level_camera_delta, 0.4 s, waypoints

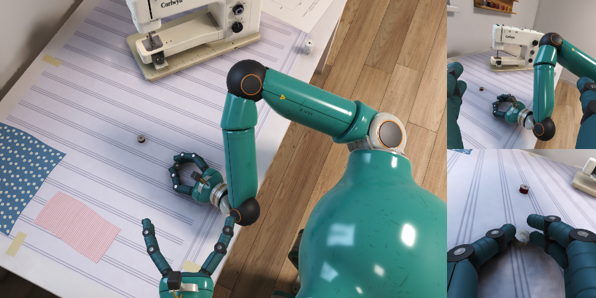R -102 1108 527, -72 31 63, 55 -31 78, 13, tips 0 -15 145, 12 14 146, -12 16 147. L -49 811 266, 0 7 100, 99 -15 1, 126, tips 0 75 145, 12 -74 147, -12 -74 147. Camera 1128, 1 89 46, 100 -2 0

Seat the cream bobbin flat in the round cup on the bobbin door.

R500500500500500500487t500503499i500499499m500496498
